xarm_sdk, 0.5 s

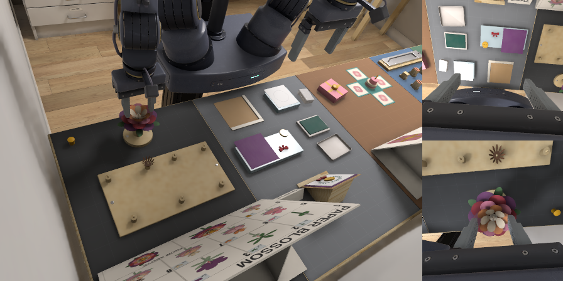R 257 -381 109, -2 1 -100, 1 -100 -1, 51. L 377 -5 308, 0 0 -100, 0 -100 0, 110. Base. Camera 753 -570 677, -47 43 -77, 47 86 20
right.set_servo_cartesian([256.6, -380.6, 108.8, -179.4, 0.9, 0.7])
right.set_gripper_position(396)
left.set_servo_cartesian([377.5, -5.1, 307.7, -179.9, 0.1, 0.0])
left.set_gripper_position(850)
base.move(0.0, 0.0, 0.0)

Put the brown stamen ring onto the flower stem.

right.set_servo_cartesian([266.3, -381.8, 118.4, -179.9, 0.8, 0.9])
right.set_gripper_position(372)
left.set_servo_cartesian([377.5, -5.1, 307.6, -179.9, 0.1, 0.0])
base.move(-0.1, 0.1, 0.0)
